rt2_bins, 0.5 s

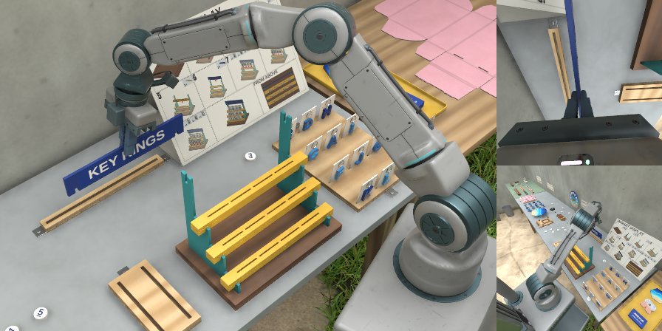R 697 134 962, 9 20 -98, -96 27 -4, 5. Base. Camera -35 821 1895, 38 -59 -71, -84 -54 0

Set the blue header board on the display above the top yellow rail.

0 54 108 182 126 120 128 254 128 128 128
